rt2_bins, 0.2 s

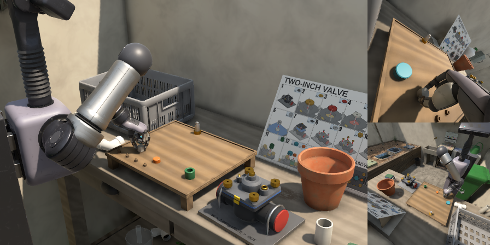R 364 71 77, 0 0 -100, 84 -54 0, 8, tips 13 25 104, 13 55 105, 5 38 53, -9 35 48. Base. Camera -179 -1133 768, 47 78 -42, 85 -53 -4

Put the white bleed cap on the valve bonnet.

0 128 128 136 128 128 128 255 128 128 128 128 128 128 128 128 128 128 128 128 128 128 128
